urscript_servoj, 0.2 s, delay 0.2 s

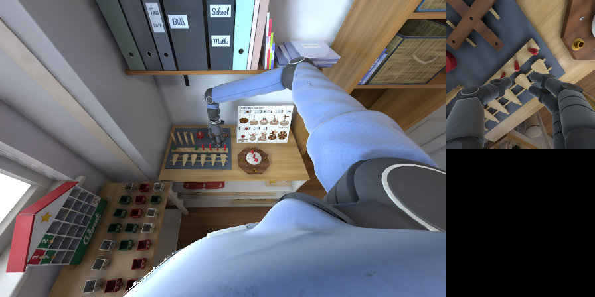R joints 81 35 -110 84 -67 0 -61, 774 -256 136, -11 2 -99, -93 -35 9, 34, tips 0 -29 177, 15 27 178, -15 27 178. Torso joints 932. Base. Head -23 53. Camera 126 -37 979, 55 -23 -80, -39 -92 0
servoj([1.4068, 0.6191, -1.9208, 1.4654, -1.1689, 0.0015, -1.0702])
rq_move(199)
set_thumb([0.000, -0.029, 0.177])
set_index([0.015, 0.027, 0.178])
set_middle([-0.015, 0.027, 0.178])
set_torso([0.932])
set_base([0.000, 0.000, 0.0000])
set_head([-0.4032, 0.9263])

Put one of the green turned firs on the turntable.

servoj([1.3312, 0.4633, -1.8050, 1.2940, -1.1920, -0.0402, -0.5844])
set_middle([-0.015, 0.026, 0.178])
set_base([0.000, 0.000, -0.0004])
set_head([-0.4008, 0.9247])
